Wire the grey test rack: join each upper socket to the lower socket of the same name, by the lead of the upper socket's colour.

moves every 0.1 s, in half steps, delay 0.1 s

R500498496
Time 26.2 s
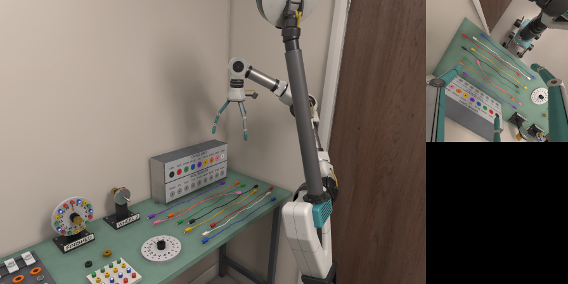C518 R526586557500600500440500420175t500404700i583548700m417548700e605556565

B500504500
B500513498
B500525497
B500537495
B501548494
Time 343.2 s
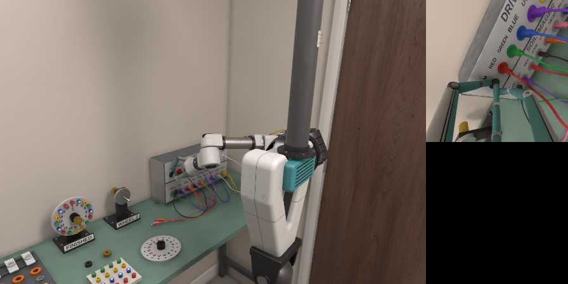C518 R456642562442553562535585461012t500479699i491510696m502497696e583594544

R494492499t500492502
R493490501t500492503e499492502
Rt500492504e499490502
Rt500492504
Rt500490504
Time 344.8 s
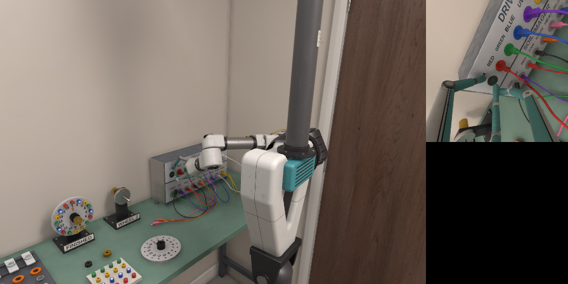C518 R459642559442553562535585461021t500465702i490509696m501497696e584594544

hold
hold
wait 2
Rt500502500i512494503m494506504
Rt500505498i521497503m488510504
Rt500505498
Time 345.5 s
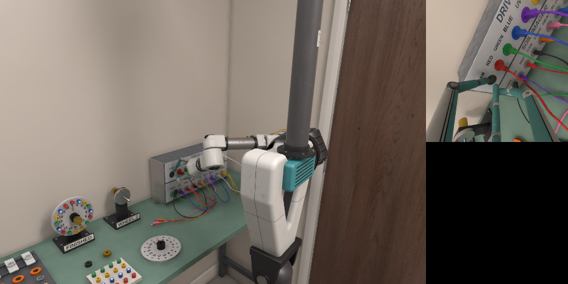C518 R459642559442553562535585461014t500473702i495509698m499497697e585594544

hold
Rt500501499
hold
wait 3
R510488487
R522478477
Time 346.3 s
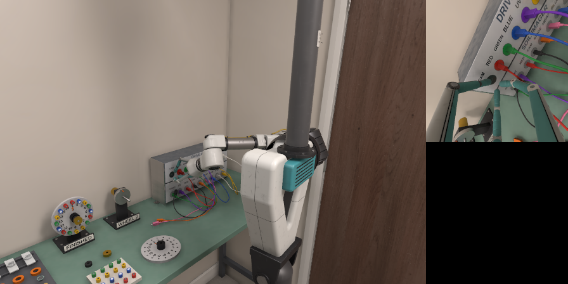C518 R459642559442553562535585461019t500478699i511507699m489507700e585594544

R539466463495500496500
R554462454490500489500
R566464447479500479500
R576468440469500468500
R587478434456500458500e524450505
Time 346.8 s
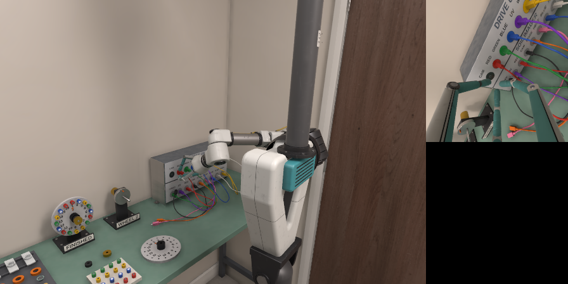C518 R467637552444558559539581457019t500478699i511507699m489507700e589590545

R596486430447500452500
R601496428445500448500
R600504431446500451500
R587508439454500457500
R574510450463500465500
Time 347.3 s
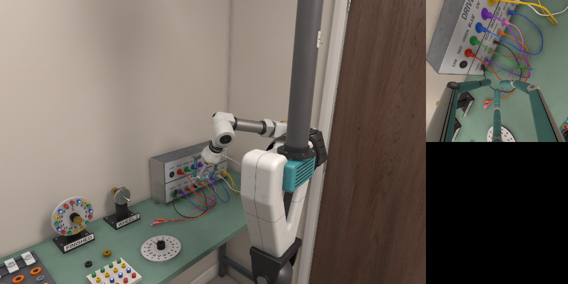C518 R487637538467588535559548435019t500478699i511507699m489507700e593582545

R555510461475500478500
R542510471
R527506479494500493500
hold
hold
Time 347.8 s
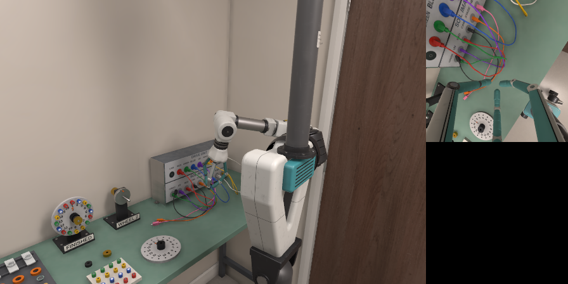C518 R500640530482596520565527429019t500477699i511507699m489507700e596582545

hold
hold
hold
R499498497
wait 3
R484500501
R464502507
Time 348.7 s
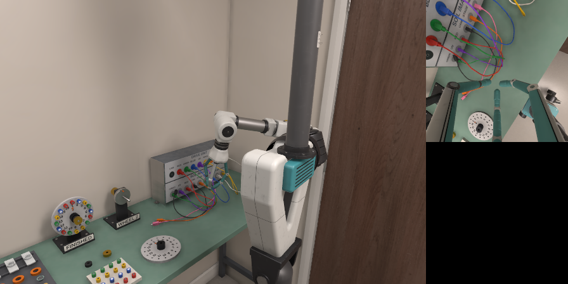C518 R500640529483597519565526429019t500477699i511507699m489507700e595582545

R436508519
R413510526
R397514532502506501500e418518511
R390516533503514503500e403514506
R383520534505528504500
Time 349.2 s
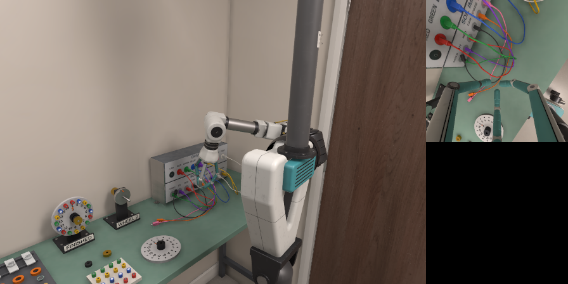C518 R486643534483597519564526428019t500477699i511507699m489507700e579585547

R379528534506542505500
R377544534510554507500
R382562532513560506500
R408572524511554505500
R436572515509542504500
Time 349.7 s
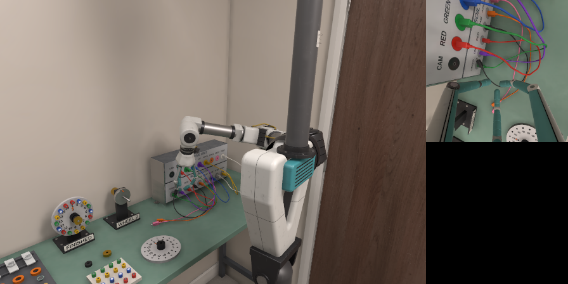C518 R462651542488595528538531413019t500477699i511507699m489507700e554591544

R466562506505526503500
R484548501
R494530499
hold
hold
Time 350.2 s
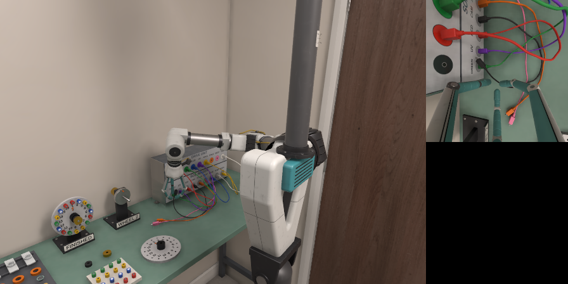C518 R456662544492594533524534409019t500477699i511507699m489507700e549596542

R502498496502500501500
hold
hold
hold
hold
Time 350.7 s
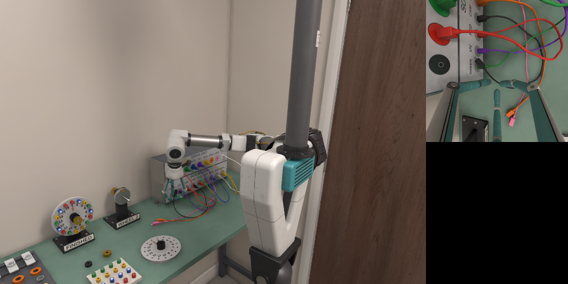C518 R456662544491594533524534409019t500477699i511507699m489507700e549596542

R499498497
Ri494497500m506496500
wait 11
R501496498
hold
hold
R500512500
R500528500
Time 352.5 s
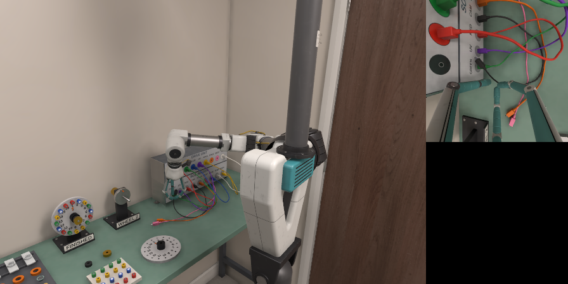C518 R456662544491594533524534409011t500477699i506504699m494503700e549596542

R501542498
R501548498
R501550498
R501550498499500502500
R499546497
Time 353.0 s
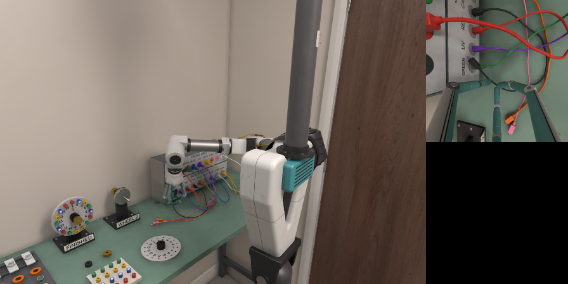C518 R456671545491594533524534409011t500477699i506504699m494503700e549600541

R500542496
R500532496
R502524496
hold
R501508498
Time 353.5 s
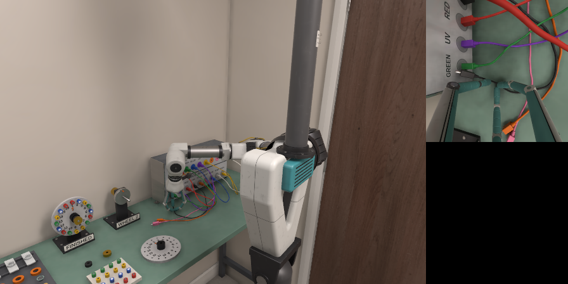C518 R456678545491594533524534409011t500477699i506503699m494503700e550603540

hold
hold
R503506488m501501499
R506504477500498500500m501502499
R510504463501494498500
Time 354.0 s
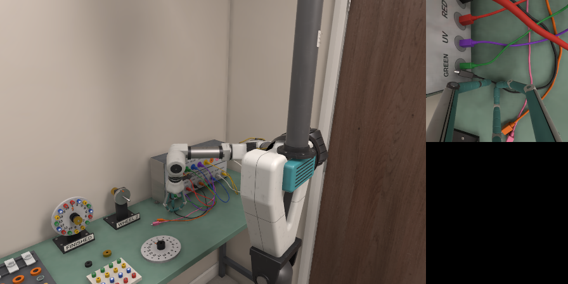C518 R456679544491594533524534409010t500477699i506500698m495502699e550603540

R514502451501490498500
R517502444500488500500m500504501
R517502444500488500500m500504502
R514502449498490499500m500505503
R513502458m499505504
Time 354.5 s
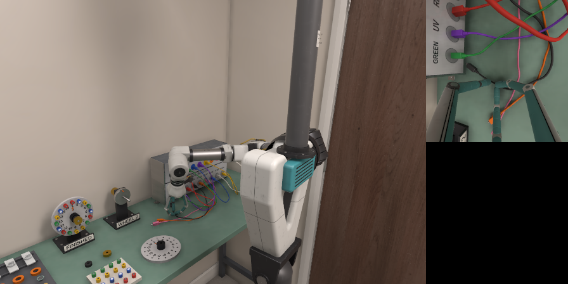C518 R459679535488594533530535411009t500477699i505499698m495502699e551604540

R510504469m498506504
Rm497508503
Rm495510502
Rm494513501
Rm493514500
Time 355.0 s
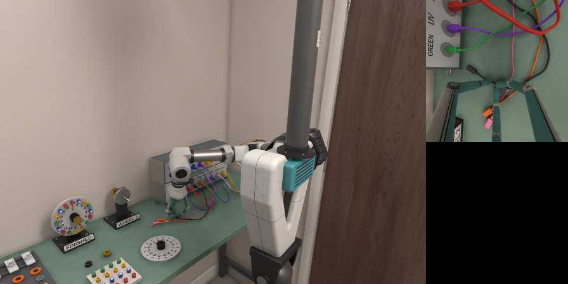C518 R460679531488594532532534412009t500477699i506499698m495502700e552604540

Rm493514500
R501502494
R501492494m495507504
R501478494m500500504
R500462496m505492502
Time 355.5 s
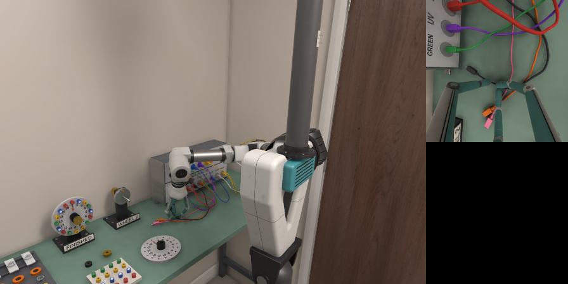C518 R460678531488594532532534411014t500477699i505503699m492510700e551604540

R501452498m505487501
R501450498m503493499
R502460496m500500499
R502474496
hold
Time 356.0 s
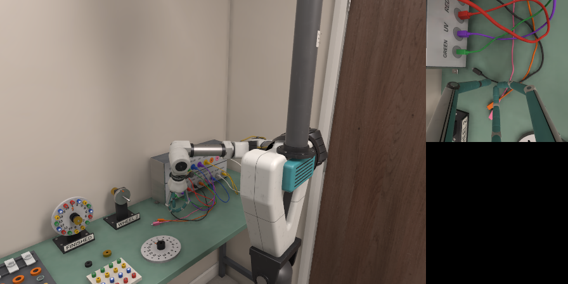C518 R460670531488594532532534411010t500477699i506504699m494502700e551601541

hold
hold
hold
Ri506503500m495504499
hold
hold
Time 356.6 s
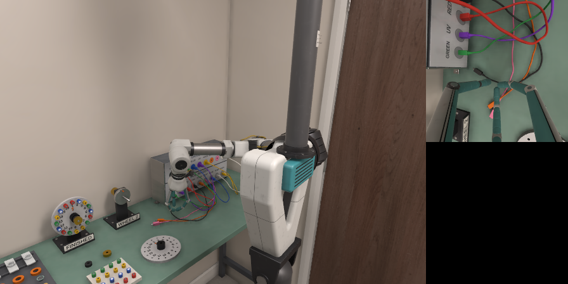C518 R460670531488594532532534411014t500477699i508505699m492504699e551601541

hold
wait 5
R496486505504500502500
R490476513510500502500
R485464519521498507500
R483464523534498511500
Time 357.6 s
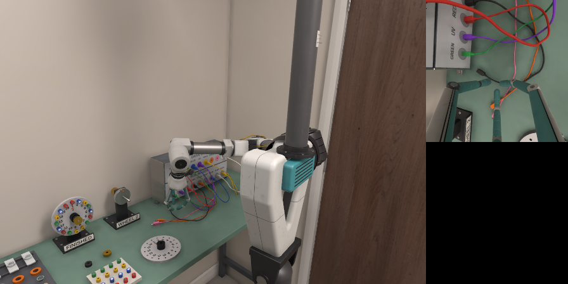C518 R459667533487593534531537412019t500477699i512507699m489506699e551600541

R480478528547498517500
R479500532556498521500e488500497
R482524525554498521500e485510493
R488540512547496517500e483514490
R493544501532498512500e484512492
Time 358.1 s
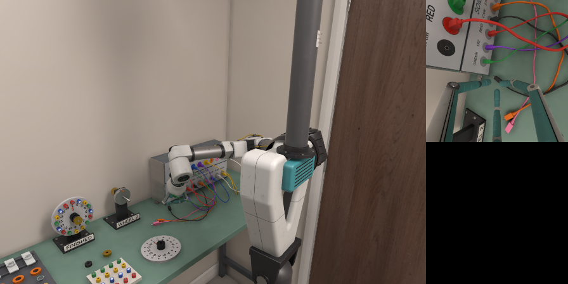C518 R455666540477575561527566429019t500477699i512507699m489506699e548599541

R497540497519498507500e487506494
R499526497e495502497
R501512498504500502500
hold
hold
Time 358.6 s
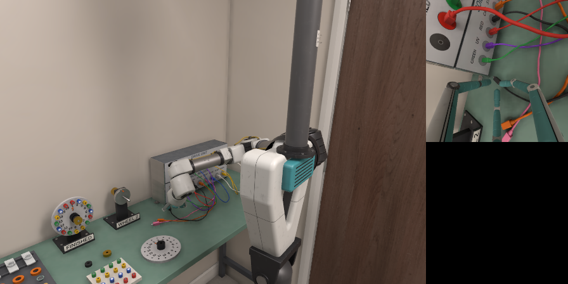C518 R454672541473567569524574437019t500477699i512507699m489506699e545600539

hold
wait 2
R497510505500498500500
R493524515
R493532519502496501500
R492534516
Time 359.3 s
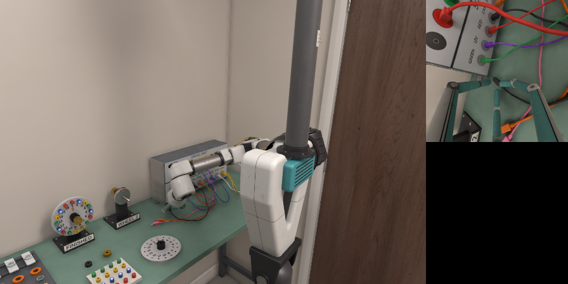C518 R453675543473567569525574438019t500477699i512507699m489506699e546602539

R494526513
R495518511500500500500
hold
hold
Rm499501501
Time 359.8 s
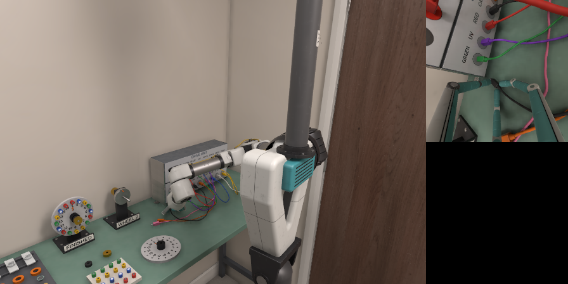C518 R452678545472567569525574438019t500477699i511506699m489506699e546603539

Ri500502501
Ri500504501m498503502
Ri500505502m497504502
Ri490499499m508498500
Rm509498499
Ri489498498m511497498
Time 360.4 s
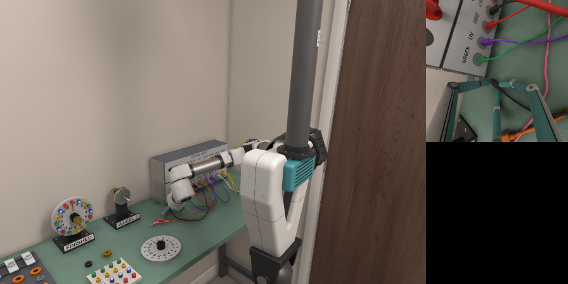C518 R452678545472567569525574438015t500477699i508505700m491505700e546603539

Ri488496497m513497496
R501500498i486496495m516496494
Ri485495494m517497494
hold
hold
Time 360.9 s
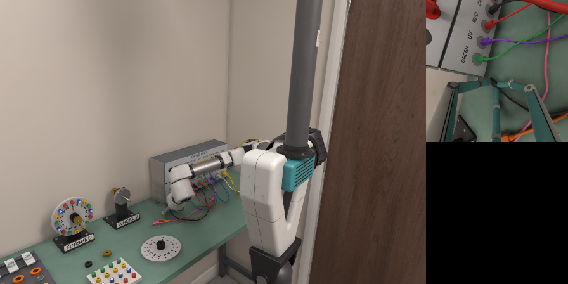C518 R452679546472567569525574438012t500477699i507502699m492502700e546603539

hold
hold
R505480494i492499497m509499496
R512460488i489499495m513498494
R522430481i486498493m516498493
R531408477500496500500i482497492m520498491e525454522
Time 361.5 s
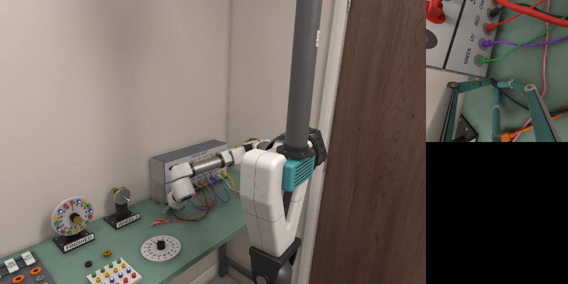C518 R454674544472567569525574438012t500477699i507503699m493502699e547601540

R542388475500486500500i478497491m523497490
R555376477501472498500i476497491m525498490
R572364487501460498500
R582362498500452500500
R570380530500450500500
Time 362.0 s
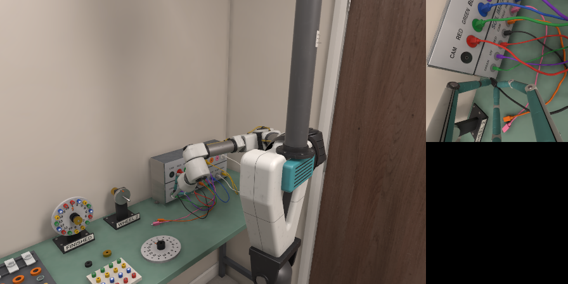C518 R464650541460567562537574444012t500477699i507503698m494502698e565587547

R544408558500452500500
R506450573500464500500e617450494
R476484572500476500500
R463506558
R464512541
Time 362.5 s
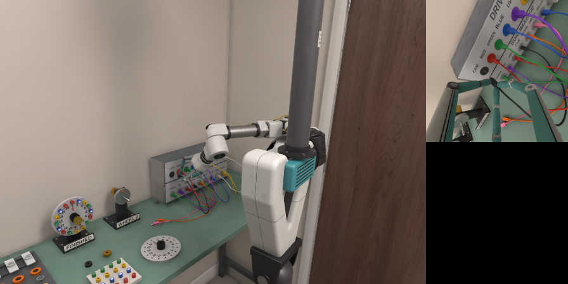C518 R465640553447567551549574454012t500477699i507503698m494502698e586578547

R477510520
hold
hold
hold
R499498497
hold
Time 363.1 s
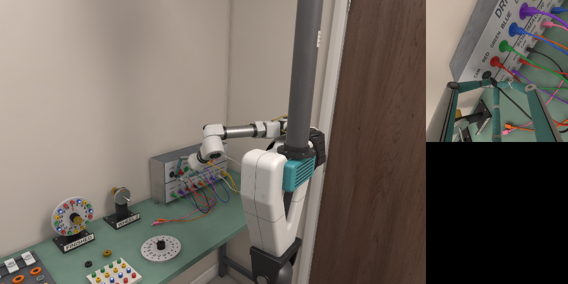C518 R462642556446567551549574454012t500477699i507503698m494502698e585578547

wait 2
R496498498503500503500
R493498501506502507500
R490498502
R489498504
R489498504
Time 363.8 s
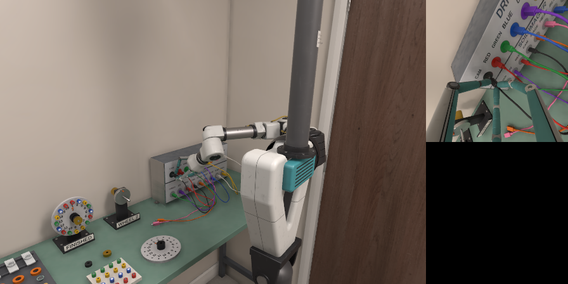C518 R461642557445565552547576455012t500477699i507503698m494502698e584579547

R489498506502500501500
R488496508
R487496509
R485496513
R482496516i492496498m507497499
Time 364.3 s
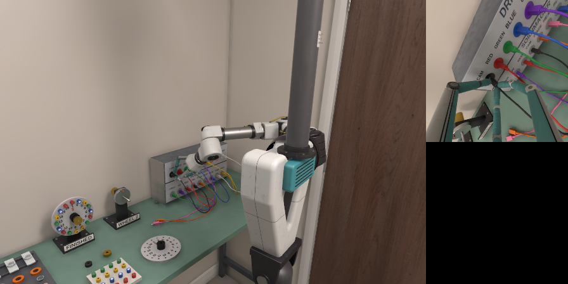C518 R459642558445564553547576455013t500477699i507504699m494504698e583580547

R482494516i488492497m510494498
R484494515i486489496m513490497
R484494517i486486495m515487495
R480494519i485483493m516484493
Ri484480491m517481490
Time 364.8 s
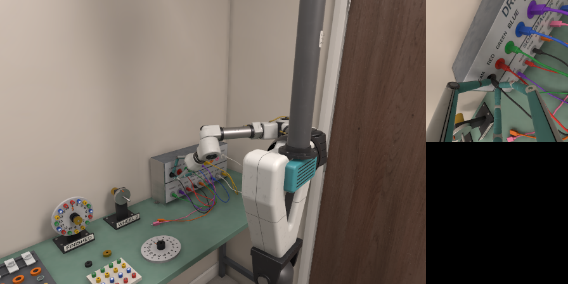C518 R458642559445565552547576455015t500477699i508507700m493506700e582580547

hold
hold
hold
hold
R489496510
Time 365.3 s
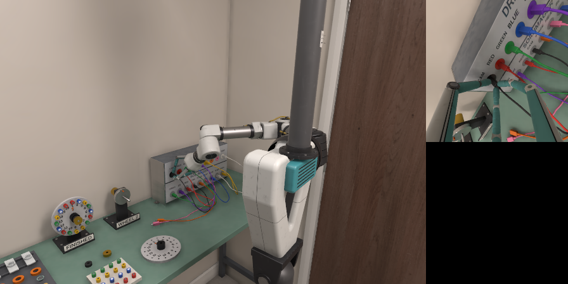C518 R458642559445566552548575455013t500477699i509503699m493502699e581580547

R494496504
R500496500
R502496496
R502494496
hold
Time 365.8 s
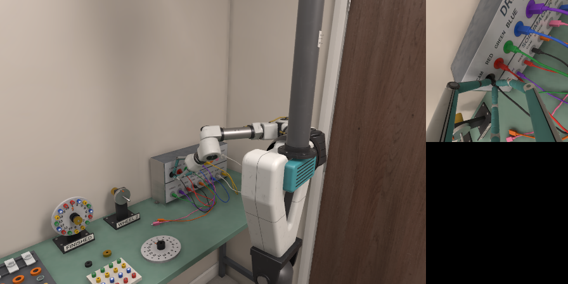C518 R459643559445565552547576455013t500477699i509497699m494496698e582580547

hold
Ri489510498m507511499
Ri486512497m509515499
Ri484511496m510515499
Ri479506493m515511496
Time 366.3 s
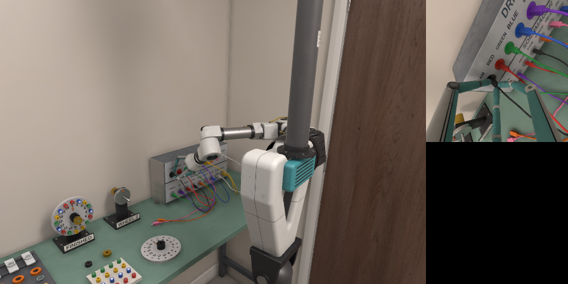C518 R458642560444564553546577456015t500477699i508507699m493506699e582580547

Ri487508496m503511498
Ri489505495m499509497
Ri492502496m496505497
Ri497497497m495495498
Ri504490499m497491500
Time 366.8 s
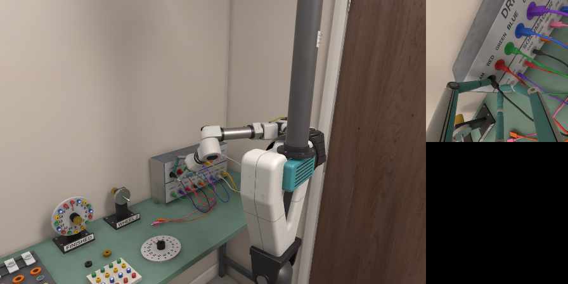C518 R459642560444564553546577456022t500477699i503512697m490515697e583580547

Ri510485501m500492502
Ri512486503
Ri509493504
Ri500505502m501500501
Ri496510500
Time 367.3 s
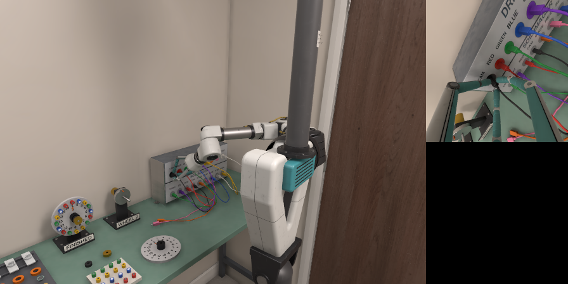C518 R458642559444564553546577456022t500477699i517496700m488506699e583580547

Ri495509499
hold
hold
R510488487i500501500
R518478475500498500500
R525468459499490497500e534478498
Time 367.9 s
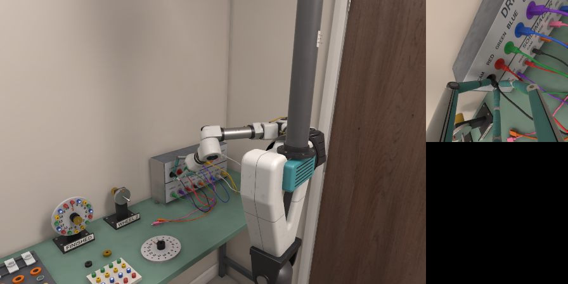C518 R459642559444564553546577456019t500477699i511506700m489506699e583580547

R528464444496478494500
R520470432493464490500
R506482424491450487500
R488498422490438484500
R469512420490430482500
